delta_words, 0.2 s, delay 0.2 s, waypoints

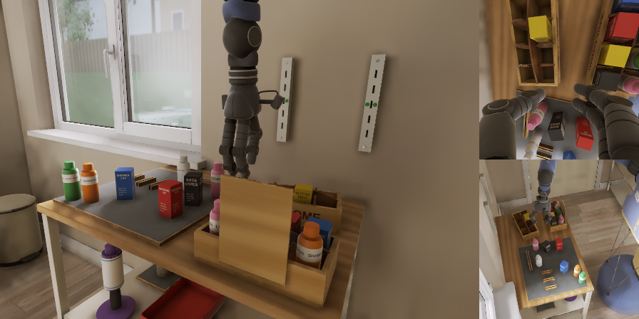R 19 152 595, 7 99 14, -40 16 -90, 50, tips 0 -37 177, 15 36 179, -15 35 179. Base. Camera 300, 1 24 97, 100 -4 0

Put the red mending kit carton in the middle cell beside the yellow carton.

R left 98 up 1 near 3 tipaway 0 open 1t500500500i500500500m500501500 B500500500
